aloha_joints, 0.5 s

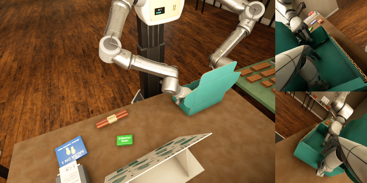R joints 55 45 -82 95 97 -35 -49, 555 -93 851, -1 6 -100, -6 100 6, 10, tips 17 31 123, 19 64 122, 6 52 71, -11 46 61. L joints 58 43 -99 98 60 -19 -1, 540 71 817, 1 0 -100, -18 98 -1, 56, tips 11 -2 134, 16 -102 136, 7 -47 74, -11 -44 66. Torso joints 868. Base. Camera 1080 -538 1595, -68 21 -70, 37 93 -8
[1.008, 0.743, -1.730, 1.714, 1.045, -0.333, -0.020, 0.54, 0.011, -0.002, 0.134, 0.016, -0.102, 0.136, 0.007, -0.047, 0.074, -0.011, -0.044, 0.066, 0.956, 0.784, -1.435, 1.660, 1.700, -0.614, -0.855, 0.10, 0.017, 0.031, 0.123, 0.019, 0.064, 0.122, 0.006, 0.052, 0.071, -0.011, 0.046, 0.061, 0.868, 0.000, 0.000, 0.000]

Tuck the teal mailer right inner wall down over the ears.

[0.992, 0.737, -1.744, 1.686, 1.069, -0.289, -0.047, 0.54, 0.011, -0.002, 0.134, 0.016, -0.101, 0.135, 0.007, -0.047, 0.076, -0.011, -0.044, 0.068, 0.702, 0.752, -1.039, 1.455, 2.171, -0.814, -1.466, 0.00, 0.017, 0.047, 0.118, 0.020, 0.059, 0.120, 0.006, 0.050, 0.070, -0.011, 0.047, 0.061, 0.867, 0.000, 0.000, -0.001]
